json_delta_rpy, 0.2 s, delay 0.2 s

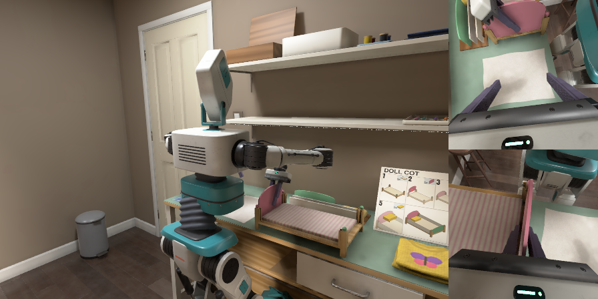R 333 -124 89, -50 -2 -87, -4 100 0, 22. L 330 120 177, 0 -42 -91, -100 0 0, 128. Base. Camera -780 -841 610, 72 67 -18, 67 -74 -4

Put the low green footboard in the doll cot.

{"right": {"position": {"x": 22.7, "y": 0.9, "z": 35.2}}}
